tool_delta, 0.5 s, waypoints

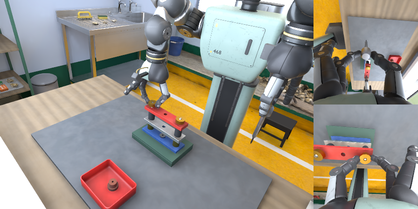R 16 368 591, 0 100 0, -83 0 56, 23, tips 0 -23 145, 23 97 134, 0 18 146, -23 98 133. L 276 237 392, -1 100 0, -69 -1 -73, 20, tips 0 20 144, 23 -78 145, 0 -18 146, -23 -78 145. Base. Camera 532, 5 54 84, 100 -8 0

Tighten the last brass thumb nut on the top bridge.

R500499500499500636485t500511497i500491507m500489496r500487508 L500500499500500500485t500487495i500499500m500518493r500499500
